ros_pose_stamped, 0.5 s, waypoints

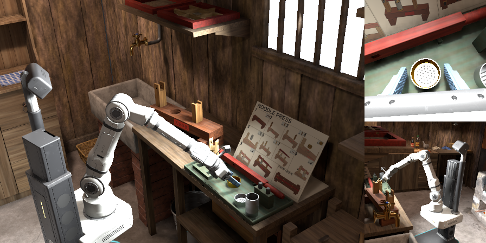R 440 -484 38, 56 -35 -75, -53 -85 0, 71. Camera -791 -1380 1129, 64 61 -47, 67 -74 -5
pose: {position: {x: 0.4397, y: -0.4839, z: 0.0381}, orientation: {x: 0.899, y: -0.257, z: 0.341, w: 0.095}}
gripper: {position: 0.0708}

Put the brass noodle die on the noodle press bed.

pose: {position: {x: 0.4427, y: -0.4851, z: 0.0359}, orientation: {x: 0.899, y: -0.257, z: 0.342, w: 0.096}}
gripper: {position: 0.0438}
